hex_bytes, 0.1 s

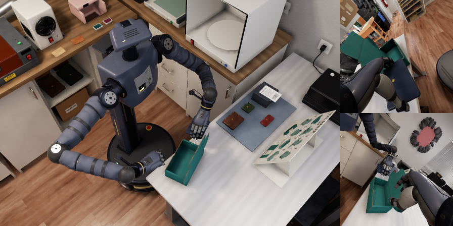R -78 1365 664, 31 91 28, 69 -42 59, 17, tips 15 24 125, 15 69 125, 6 43 75, -10 40 66, -22 39 59. L 133 1508 940, 0 100 0, 47 0 88, 96, tips 15 22 118, 21 -115 118, 4 -116 118, -13 -115 116, -28 -109 99. Base. Camera 2418, -1 82 57, 100 1 0

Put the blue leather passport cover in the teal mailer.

800800800800800800D278008008008008008008008008008008008008008008007E96DB815800800800000800800800800800800800800800800800800800800800800800800
